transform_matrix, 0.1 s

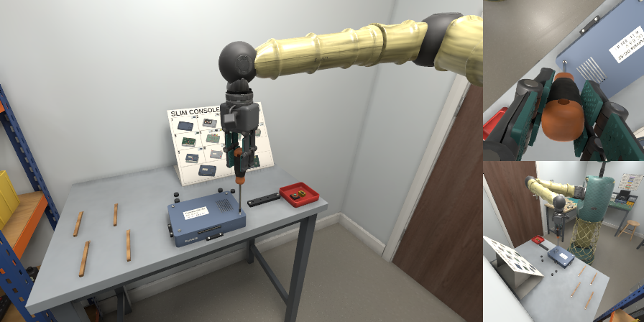R 660 -293 218, -1 -2 -100, 99 11 -1, 30. Base. Camera 329 110 472, 57 -70 -44, -77 -63 1
matrix: -0.112 0.994 -0.008 0.660 0.993 0.112 -0.022 -0.293 -0.021 -0.010 -1.000 0.218; gripper: 0.030
base: 0.000 0.000 0.000

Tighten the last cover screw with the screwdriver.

matrix: 0.343 0.939 -0.017 0.659 0.939 -0.343 -0.015 -0.294 -0.020 -0.011 -1.000 0.215; gripper: 0.022
